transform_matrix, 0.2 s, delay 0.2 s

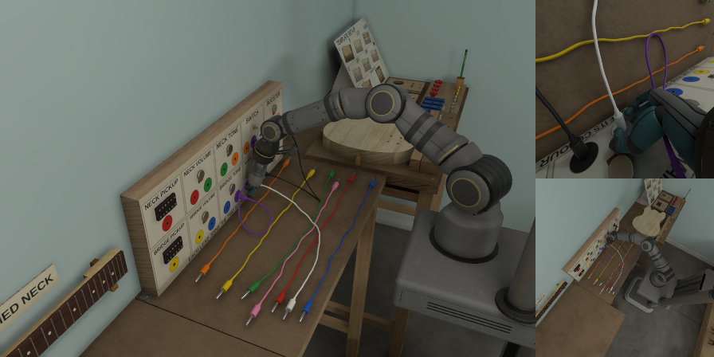R 652 -93 39, 50 -48 -72, -3 82 -57, 14, tips 14 20 91, 14 58 91, 6 35 60. Base. Camera 101 939 797, 37 -76 -53, -90 -43 -2
matrix: -0.864 -0.030 0.503 0.652 -0.309 0.819 -0.483 -0.093 -0.398 -0.572 -0.717 0.039; gripper: 0.014; thumb: 0.014 0.020 0.091; index: 0.014 0.058 0.091; middle: 0.006 0.035 0.060
base: 0.000 0.000 0.000

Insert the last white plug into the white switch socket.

matrix: -0.865 -0.029 0.502 0.617 -0.308 0.820 -0.483 -0.083 -0.397 -0.572 -0.718 0.054; gripper: 0.016; thumb: 0.014 0.019 0.091; index: 0.013 0.059 0.091; middle: 0.006 0.036 0.062
